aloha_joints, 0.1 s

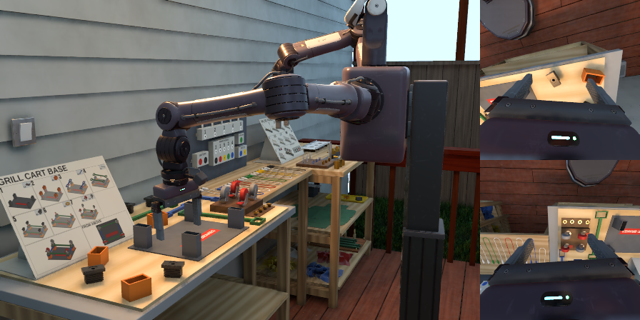R joints -12 137 13 111 -66 40 130, 429 -363 350, 0 0 -100, 0 100 0, 110. L joints 106 69 -117 81 -78 12 77, 476 464 170, 0 -9 -100, 41 91 -9, 110. Torso joints 800. Base. Camera -83 1566 564, 33 -93 -18, -94 -34 0
[1.849, 1.212, -2.040, 1.411, -1.364, 0.218, 1.338, 1.00, -0.214, 2.385, 0.222, 1.936, -1.153, 0.696, 2.276, 1.00, 0.800, 0.000, 0.000, 0.000]

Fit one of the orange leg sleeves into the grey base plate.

[1.903, 1.181, -2.094, 1.392, -1.371, 0.200, 1.307, 1.00, -0.216, 2.384, 0.221, 1.937, -1.151, 0.693, 2.278, 1.00, 0.801, 0.000, 0.000, 0.000]
